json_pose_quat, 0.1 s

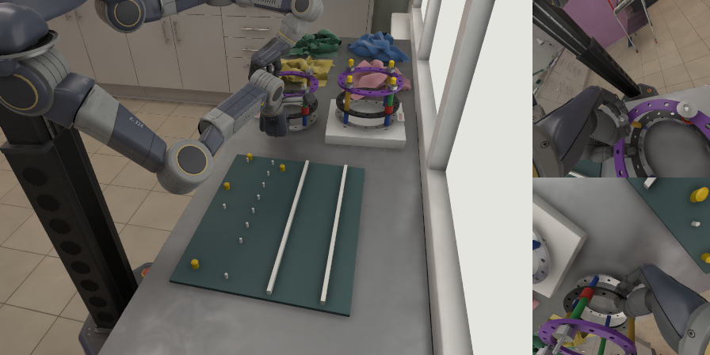R 496 210 52, 12 94 -31, -4 -31 -95, 0, tips 15 39 123, 23 54 125, 6 53 126, -10 43 56, -22 42 51. L 443 247 140, 0 0 -100, 97 24 0, 19, tips 15 -29 124, 24 -63 125, 6 -63 125, -10 -42 58, -22 -41 53. Base. Camera 548 -823 641, -9 78 -62, 100 8 -4
{"right": {"position": [0.496, 0.210, 0.052], "rotation": [0.587, -0.807, 0.049, -0.038], "gripper": 0.000, "thumb": [0.015, 0.039, 0.123], "index": [0.023, 0.054, 0.125], "middle": [0.006, 0.053, 0.126], "ring": [-0.010, 0.043, 0.056], "little": [-0.022, 0.042, 0.051]}, "left": {"position": [0.443, 0.247, 0.140], "rotation": [0.002, 0.618, 0.786, 0.000], "gripper": 0.019, "thumb": [0.015, -0.029, 0.124], "index": [0.024, -0.063, 0.125], "middle": [0.006, -0.063, 0.125], "ring": [-0.010, -0.042, 0.058], "little": [-0.022, -0.041, 0.053]}, "base": [0.000, 0.000, 0.000]}

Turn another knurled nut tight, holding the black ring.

{"right": {"position": [0.495, 0.211, 0.052], "rotation": [0.586, -0.808, 0.049, -0.036], "thumb": [0.016, 0.064, 0.112], "index": [0.022, 0.045, 0.122], "middle": [0.004, 0.028, 0.107]}, "left": {"position": [0.443, 0.246, 0.140], "rotation": [0.001, 0.616, 0.788, 0.000], "gripper": 0.005, "thumb": [0.015, -0.030, 0.124], "index": [0.024, -0.062, 0.125], "little": [-0.021, -0.041, 0.053]}}
